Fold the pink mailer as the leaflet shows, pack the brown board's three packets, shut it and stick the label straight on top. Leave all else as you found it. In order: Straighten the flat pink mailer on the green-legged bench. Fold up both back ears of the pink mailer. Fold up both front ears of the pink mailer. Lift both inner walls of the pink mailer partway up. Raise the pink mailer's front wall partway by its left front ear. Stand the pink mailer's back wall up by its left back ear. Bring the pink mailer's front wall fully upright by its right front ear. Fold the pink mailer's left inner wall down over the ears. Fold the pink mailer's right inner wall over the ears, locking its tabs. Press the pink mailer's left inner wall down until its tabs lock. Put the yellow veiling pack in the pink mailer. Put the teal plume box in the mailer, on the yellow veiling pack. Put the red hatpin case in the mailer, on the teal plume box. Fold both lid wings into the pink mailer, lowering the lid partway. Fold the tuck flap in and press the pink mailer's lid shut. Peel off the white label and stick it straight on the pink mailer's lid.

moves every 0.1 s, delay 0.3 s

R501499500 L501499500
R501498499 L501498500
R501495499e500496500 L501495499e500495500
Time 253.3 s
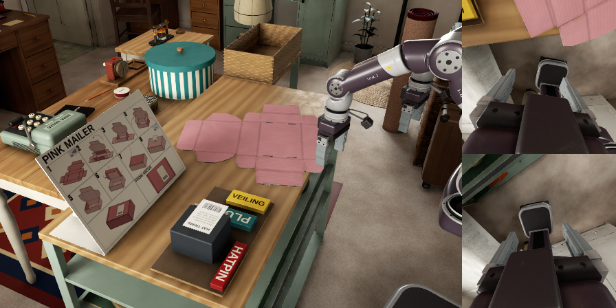C534 R645675553500600500567500575094e699579533 L571677509500600500567500575094e622585476

R501490500e500490500 L501490499e500490500
R501486500e499485500 L501485499e500486500
R501483499e499482500 L501482500e500482500
R501478499e500479500 L501478500e500479500
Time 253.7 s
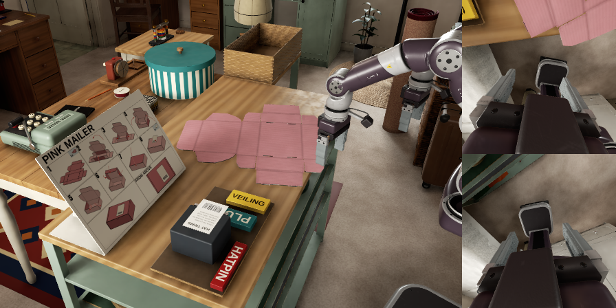C534 R645673553500600500567500575094e699577533 L571675509501600500567500575094e622583476

R501474500e502478499 L501474500e501478499
R502472500e503478499 L501472499e502477499
R501476499e502478499 L502476499e501478499
R501479499e499479500 L501479500e500479500
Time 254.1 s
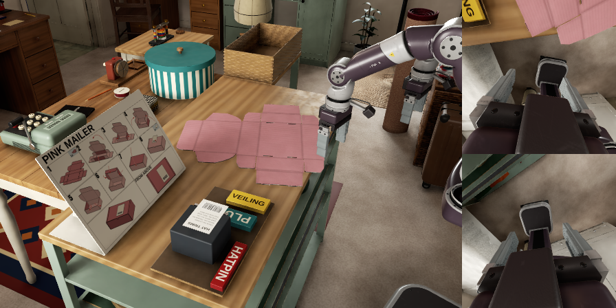C534 R645664553501600499567500575094e699569533 L571666509501600500567500575094e622575476

R501478500e500479500 L501477500e500478500
R501477500e501478500 L501476500e500477500
R501477499e500477500 L501477499e500478500
R501478499e499478500 L501479499e500479500
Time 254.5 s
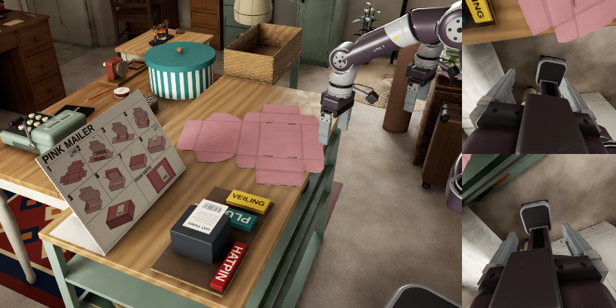C534 R645654553501600500567500575094e700559533 L571656509501600500567500575094e623565476

R501478500e500479500 L501478499e500479500
R501479500e500479500 L501478500e500479500
R502478500e500479500 L501477500e500479500
R502479499e500479500 L501479500e500479500
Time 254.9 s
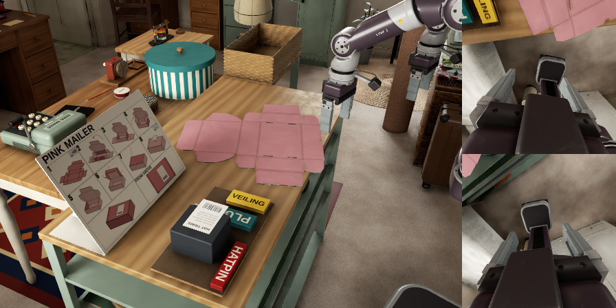C534 R645645553501600500567500575094e700550533 L571647509501600500567500575094e622556475

R501478499e500478500 L502478499e500479500
R501480499e499479500 L502479499e500480500
R501479500e500479500 L501478500e500479500
R501478500e500479500 L501477500e500479500
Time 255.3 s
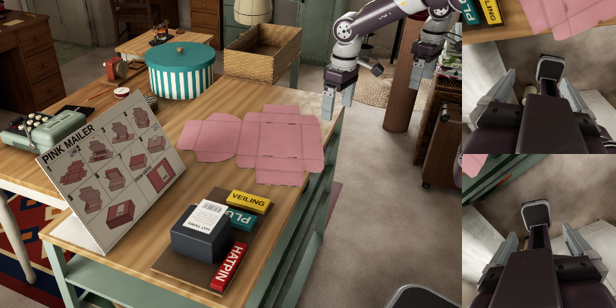C534 R645637553501600499567500575094e700543533 L571639509501600500567500575094e622549476

R501477500e500478500 L501478499e500479500
R502478499e500478500 L501479499e500479500
R502478499e500479500 L501478500e500479500
R501478499e500479500 L502477500e501479500
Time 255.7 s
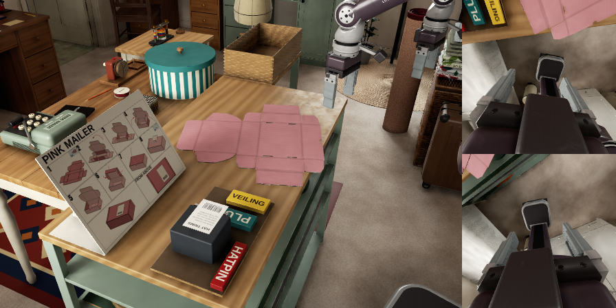C534 R645626554501600499567500575094e699532533 L571628509501600500567500575094e622538476

R501479500e500479500 L502478499e500479500
R501479500e500479500 L501479499e500480500
R501479499e500480500 L501479499e500480500
R501480499e500480500 L501479500e500480500
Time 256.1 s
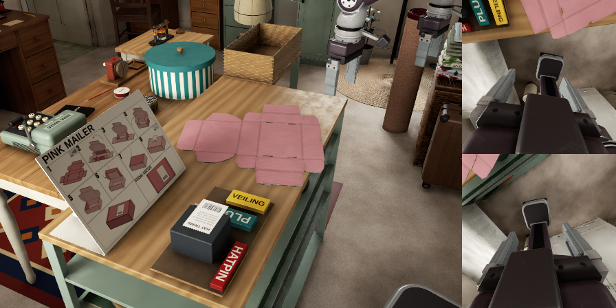C534 R645618553501600500567500575094e700525533 L571620509501600500567500575094e622531476

R502482499e499480500 L501482500e499481501
R502486500e497482501 L501486499e498482501
R501491500e498488501 L502490499e499487501
R501495499e499495500
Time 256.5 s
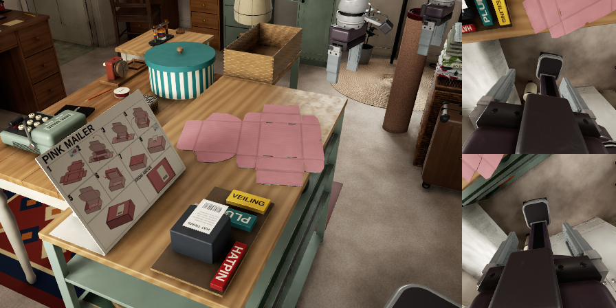C534 R645609553501600499567500575094e699514533 L571611509501600500567500575094e622520476

L501498500
hold
hold
hold
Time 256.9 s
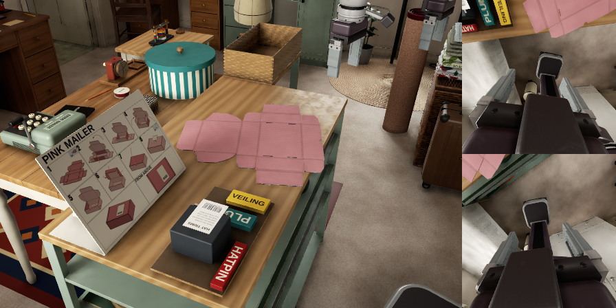C534 R645607553501600500567500575094e699511533 L571609509501600500567500575094e622517476

R501499500 B504499503
B513498508
B525496515
B535494521
B544493527
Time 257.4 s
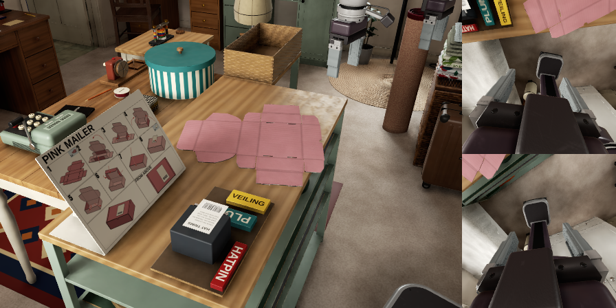C534 R644607554500600500566500575094e697511535 L570608508500600500566500575094e620517477

B551492532
B557492535
B560491537
B561491537
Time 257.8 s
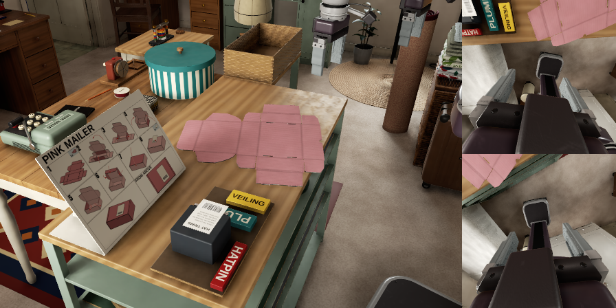C534 R629607563500600500561500579094e686511544 L558609513500600500561500579094e613517483

B560491537
B557492535
B552492532
B544493527
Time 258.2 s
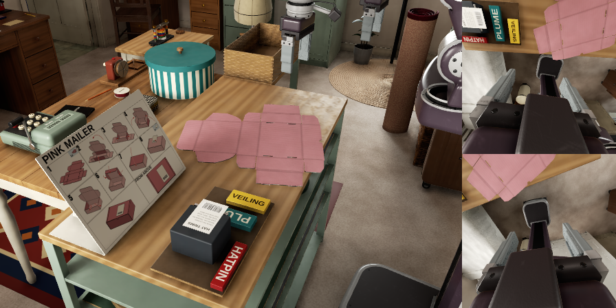C534 R600607576501600500551500586094e656511566 L536609518501600500551500586094e592517495

B535495522
B525496516
B514497509
hold
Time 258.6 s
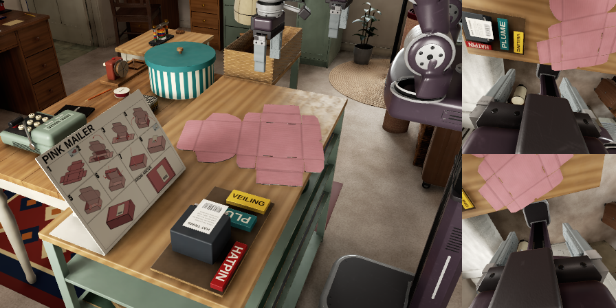C534 R581607583501600499544500590094e641511576 L521609520501600500544500590094e582517501

hold
hold
hold
hold
